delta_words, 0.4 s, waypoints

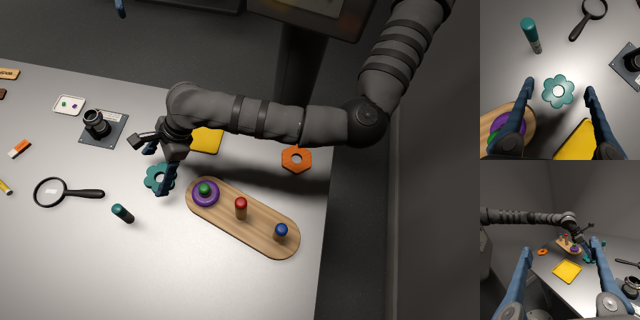R -218 504 656, 50 7 -86, -86 -5 -50, 124. L -222 735 322, -46 87 -19, -39 0 92, 110. Camera 1643, -1 90 43, 100 1 0

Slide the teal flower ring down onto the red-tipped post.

R right 0 L left 13 down 36 near 7
